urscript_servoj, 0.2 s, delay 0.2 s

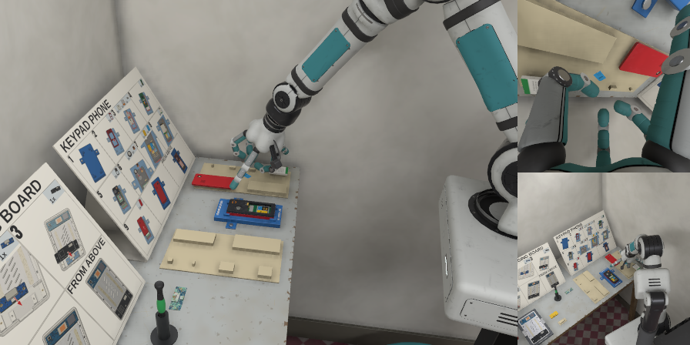R joints 22 33 111 1 9 -2, 625 -227 814, 42 -17 -89, 83 -32 46, 32, tips 0 -24 133, 113 -37 129, 14 19 132, -14 19 132, -112 -36 130. Torso joints 598. Camera 332 740 1439, 22 -81 -55, -95 -29 5
servoj([0.3843, 0.5680, 1.9401, 0.0140, 0.1599, -0.0330])
rq_move(204)
set_thumb([0.000, -0.024, 0.133])
set_index([0.113, -0.037, 0.129])
set_middle([0.014, 0.019, 0.132])
set_ring([-0.014, 0.019, 0.132])
set_little([-0.112, -0.036, 0.130])
set_torso([0.598])

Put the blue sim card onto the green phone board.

servoj([0.3833, 0.6992, 1.6959, 0.0070, 0.5351, -0.0242])
set_thumb([0.000, -0.024, 0.132])
set_index([0.112, -0.036, 0.129])
set_middle([0.014, 0.020, 0.133])
set_little([-0.113, -0.037, 0.129])
